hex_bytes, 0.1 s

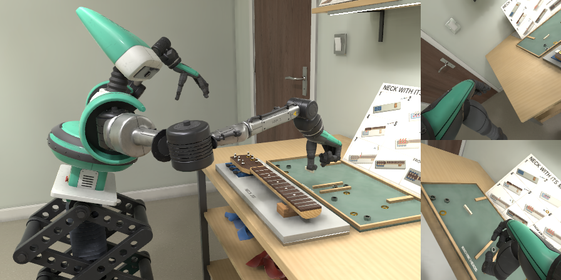R 296 372 1066, -1 100 1, 78 0 63, 14, tips 17 27 107, 17 67 108, 7 44 74, -9 40 66, -22 39 60. L -82 208 1537, 0 100 0, -97 0 -26, 96, tips 15 12 123, 21 -106 124, 4 -106 125, -13 -107 122, -28 -104 102. Base. Camera 432, -1 25 97, 100 5 0

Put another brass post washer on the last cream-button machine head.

6F282F8258127EF82DDAF800800800800800800800800800800800800800800800800800800800800800000800800800800800800800800800800800800800800800800800800
